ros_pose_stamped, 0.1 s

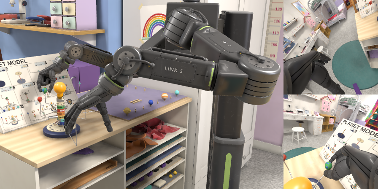R 623 -26 167, -1 43 -90, 100 -2 -2, 13, tips 12 22 105, 13 59 105, 5 37 56, -8 35 50, -18 34 45. L 287 471 216, 0 0 -100, -99 -17 0, 81, tips 13 10 103, 18 -89 104, 3 -90 105, -11 -90 102, -24 -88 86. Base. Camera 57 1223 525, 13 -95 -27, -99 -14 2
right_pose: {position: {x: 0.6229, y: -0.0257, z: 0.1672}, orientation: {x: -0.698, y: -0.680, z: -0.152, w: 0.162}}
right_gripper: {position: 0.0131}
right_thumb: {thumb_x: 0.0117, thumb_y: 0.0220, thumb_z: 0.1049}
right_index: {index_x: 0.0126, index_y: 0.0586, index_z: 0.1052}
right_middle: {middle_x: 0.0053, middle_y: 0.0368, middle_z: 0.0556}
right_ring: {ring_x: -0.0084, ring_y: 0.0352, ring_z: 0.0498}
right_little: {little_x: -0.0180, little_y: 0.0342, little_z: 0.0448}
left_pose: {position: {x: 0.2870, y: 0.4712, z: 0.2162}, orientation: {x: -0.765, y: 0.643, z: 0.000, w: 0.002}}
left_gripper: {position: 0.0806}
left_thumb: {thumb_x: 0.0127, thumb_y: 0.0103, thumb_z: 0.1033}
left_index: {index_x: 0.0177, index_y: -0.0891, index_z: 0.1042}
left_middle: {middle_x: 0.0033, middle_y: -0.0896, middle_z: 0.1052}
left_ring: {ring_x: -0.0105, ring_y: -0.0901, ring_z: 0.1021}
left_little: {little_x: -0.0237, little_y: -0.0879, little_z: 0.0857}
base: {forward: 0.0000, left: 0.0000, turn_left: 0.000}

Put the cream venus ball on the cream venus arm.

right_pose: {position: {x: 0.6231, y: -0.0260, z: 0.1720}, orientation: {x: -0.698, y: -0.680, z: -0.152, w: 0.162}}
right_gripper: {position: 0.0182}
right_thumb: {thumb_x: 0.0127, thumb_y: 0.0170, thumb_z: 0.1049}
right_index: {index_x: 0.0126, index_y: 0.0610, index_z: 0.1052}
right_middle: {middle_x: 0.0053, middle_y: 0.0368, middle_z: 0.0596}
right_ring: {ring_x: -0.0084, ring_y: 0.0341, ring_z: 0.0539}
right_little: {little_x: -0.0180, little_y: 0.0332, little_z: 0.0472}
left_pose: {position: {x: 0.2870, y: 0.4711, z: 0.2162}, orientation: {x: -0.765, y: 0.643, z: 0.000, w: 0.002}}
